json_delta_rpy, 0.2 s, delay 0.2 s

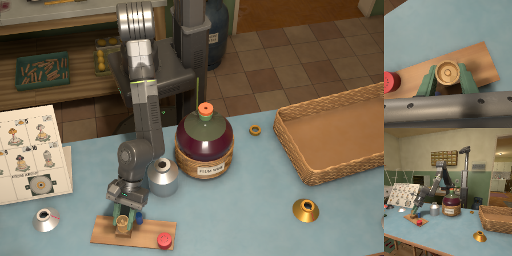R 332 650 61, 38 41 -83, 73 -68 0, 34. Base. Camera 375 1258 1230, -25 -57 -78, -92 39 1

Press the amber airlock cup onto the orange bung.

{"arm": {"position": {"x": 0.0, "y": -0.6, "z": 21.5}, "grip": 0.22}}
